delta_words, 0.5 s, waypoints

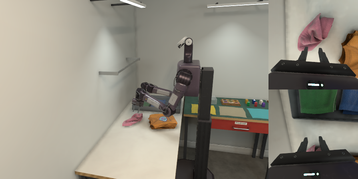R 38 794 1974, -25 97 4, 96 25 -15, 39. L -12 786 1751, -24 97 3, 96 24 -13, 37. Base. Camera 1713, -1 31 95, 100 4 0

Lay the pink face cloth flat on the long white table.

R right 15 down 6 near 34 cw 6 tipright 2 L left 18 down 1 near 47 cw 5 tipright 2 open 3 B500500500
